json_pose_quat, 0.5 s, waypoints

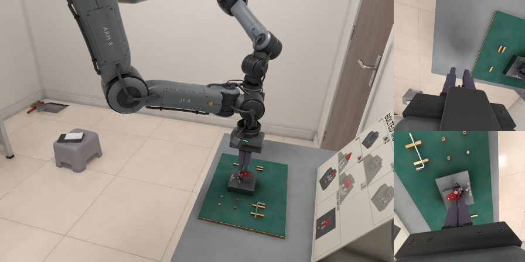R 370 -9 70, 0 0 -100, -99 12 0, 6. L 361 202 122, 0 0 -100, 0 -100 0, 20. Base. Camera 380 -804 629, -18 85 -49, 97 22 3
{"right": {"position": [0.370, -0.009, 0.070], "rotation": [0.002, -0.662, 0.749, 0.000], "gripper": 0.006}, "left": {"position": [0.361, 0.202, 0.122], "rotation": [0.000, 1.000, 0.000, 0.001], "gripper": 0.020}, "base": [0.000, 0.000, 0.000]}

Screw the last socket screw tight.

{"right": {"position": [0.372, -0.009, 0.070], "rotation": [0.002, -0.587, 0.809, 0.000], "gripper": 0.021}, "left": {"position": [0.361, 0.201, 0.122], "rotation": [0.002, 1.000, 0.001, 0.002]}}
